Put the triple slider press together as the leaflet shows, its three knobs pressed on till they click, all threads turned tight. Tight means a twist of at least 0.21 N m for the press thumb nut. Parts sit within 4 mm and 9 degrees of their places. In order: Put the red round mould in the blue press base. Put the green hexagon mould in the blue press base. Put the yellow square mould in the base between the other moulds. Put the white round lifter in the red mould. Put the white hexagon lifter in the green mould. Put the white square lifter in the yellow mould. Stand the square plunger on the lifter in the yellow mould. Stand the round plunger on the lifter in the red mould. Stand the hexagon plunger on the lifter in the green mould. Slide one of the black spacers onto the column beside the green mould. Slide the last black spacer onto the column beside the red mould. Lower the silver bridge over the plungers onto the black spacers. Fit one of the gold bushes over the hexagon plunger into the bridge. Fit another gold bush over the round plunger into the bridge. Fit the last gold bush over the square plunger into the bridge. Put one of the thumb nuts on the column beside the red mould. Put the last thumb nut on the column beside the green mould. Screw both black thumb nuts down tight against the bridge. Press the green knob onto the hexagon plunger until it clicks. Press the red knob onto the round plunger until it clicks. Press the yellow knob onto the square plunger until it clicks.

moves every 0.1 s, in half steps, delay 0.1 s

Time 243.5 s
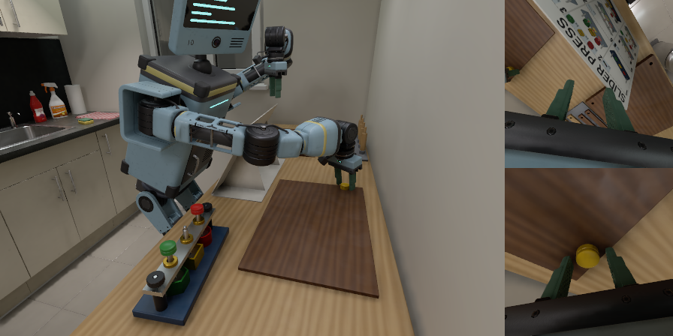C523 R580616476517598513445498584049e503560431 L519543531500600500465500594043e529511605

hold
hold
hold
hold
R500484500
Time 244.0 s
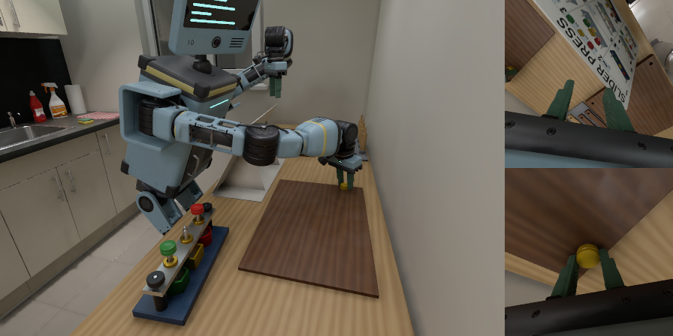C523 R580616476517598513445498584031e503560431 L519543531500600500465500594043e529511605

R495466497
R479446484
R458438470501500502500
R441440453
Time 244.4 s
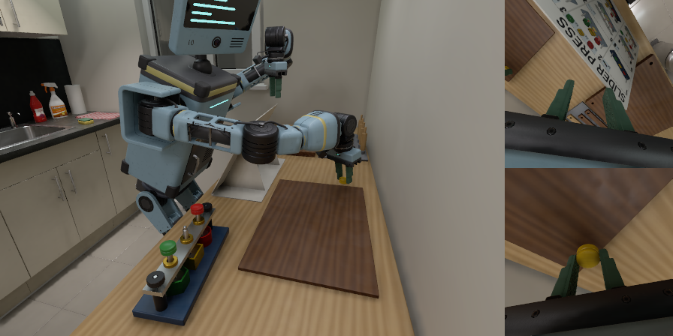C523 R577607474517598513445498584031e503557427 L519543532500600500465500594043e529511605

R429452445
R422460440
R421466439
R418472438501500502500
